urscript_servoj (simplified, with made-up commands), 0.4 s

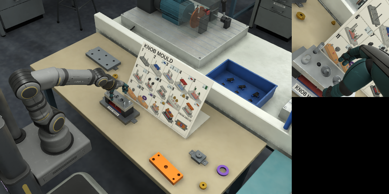R joints -14 -20 -26 138 0 25 -13, 396 -47 103, -1 2 -100, 100 0 -1, 65, tips 13 1 104, 18 78 105, 4 78 106. Torso joints 487. Base. Camera -245 -883 1151, 49 50 -71, 71 -70 0
servoj([-0.2453, -0.3422, -0.4517, 2.4006, 0.0080, 0.4289, -0.2345])
rq_move(50)
set_thumb([0.013, 0.001, 0.104])
set_index([0.018, 0.078, 0.105])
set_middle([0.004, 0.078, 0.106])
set_torso([0.487])
set_base([0.000, 0.000, 0.0000])

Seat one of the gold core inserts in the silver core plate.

servoj([-0.1630, -0.2680, -0.0828, 2.2975, -0.1410, 0.4710, 0.1878])
rq_move(153)
set_thumb([0.013, 0.018, 0.104])
set_index([0.018, 0.059, 0.105])
set_middle([0.004, 0.060, 0.106])
